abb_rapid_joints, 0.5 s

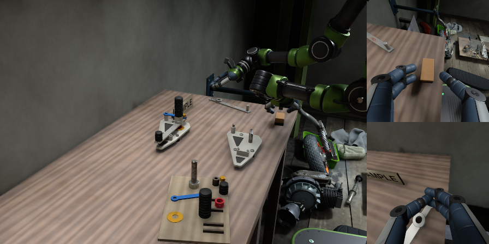R joints 31 17 63 65 -81 17, 665 -369 72, 81 12 -57, 15 -99 0, 0, tips 0 1 142, 12 3 145, -12 3 145. L joints -31 4 84 57 -106 19, 355 -153 71, -2 -73 -68, -100 3 0, 46, tips 0 32 145, 12 -31 146, -12 -31 146. Torso joints 699. Base. Camera 396 1188 596, 24 -88 -41, -97 -26 0
T_ROB_R: MoveAbsJ [30.7,17.2,63.4,64.9,-81.3,17.4], vmax, fine, tool0;
T_ROB_R: g_MoveTo 0.0;
T_ROB_R: Set_thumb [0.0,1.4,141.8];
T_ROB_R: Set_index [11.5,2.5,144.6];
T_ROB_R: Set_middle [-11.5,2.5,144.6];
T_ROB_L: MoveAbsJ [-31.4,4.5,84.1,56.5,-105.7,19.1], vmax, fine, tool0;
T_ROB_L: g_MoveTo 45.7;
T_ROB_L: Set_thumb [0.0,31.8,145.4];
T_ROB_L: Set_index [11.5,-31.0,146.5];
T_ROB_L: Set_middle [-11.5,-31.0,146.5];
Set_torso [699.4];
Set_base [0.0,0.0,0.0];

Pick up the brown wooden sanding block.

T_ROB_R: MoveAbsJ [30.6,17.0,64.6,64.8,-81.7,18.3], vmax, fine, tool0;
T_ROB_R: Set_thumb [0.0,-4.0,143.7];
T_ROB_R: Set_index [11.5,5.4,145.9];
T_ROB_R: Set_middle [-11.5,5.4,145.9];
T_ROB_L: MoveAbsJ [-31.3,4.4,85.0,56.7,-106.2,19.9], vmax, fine, tool0;
T_ROB_L: g_MoveTo 45.8;
T_ROB_L: Set_thumb [0.0,32.0,145.4];
T_ROB_L: Set_index [11.5,-30.6,146.8];
T_ROB_L: Set_middle [-11.5,-30.6,146.8];
Set_torso [689.7];
Set_base [-0.1,0.3,0.0];
